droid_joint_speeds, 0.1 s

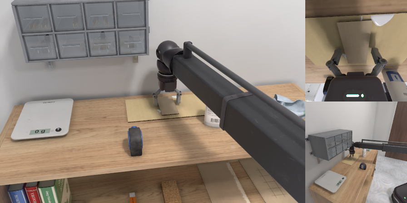R joints 32 246 248 0 -90 12, 875 -518 814, 0 0 -100, -70 -71 0, 70. Torso joints 509. Camera 388 218 1354, 51 -69 -52, -80 -60 -1

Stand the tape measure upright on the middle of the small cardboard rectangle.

[0.00, 0.000, 0.000, 0.00, 0.00, 0.00, 0.00, 0.106]
